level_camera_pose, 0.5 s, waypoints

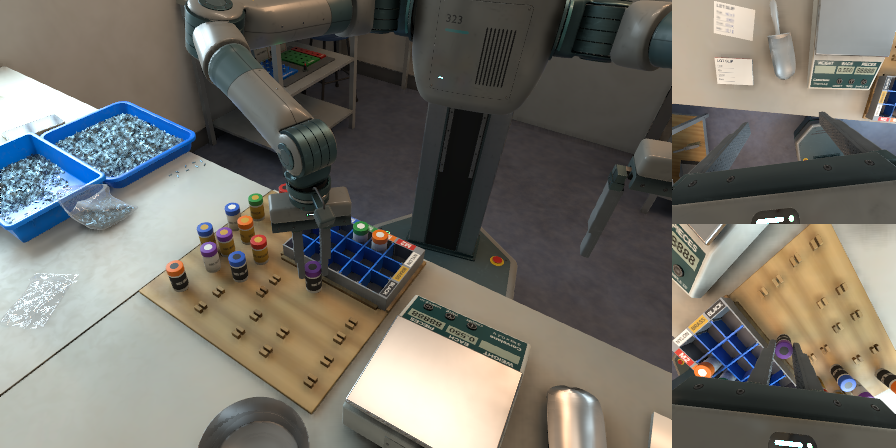R -43 618 569, 0 100 0, -99 0 -17, 30. L 420 452 434, 0 100 0, -93 0 36, 128. Base. Camera 689, 0 67 75, 100 0 0
R489655392500600500401500483030 L605613358500600500407500536128 B500500500

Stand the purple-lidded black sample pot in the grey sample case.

R483642410500600500401500483021 L605613359
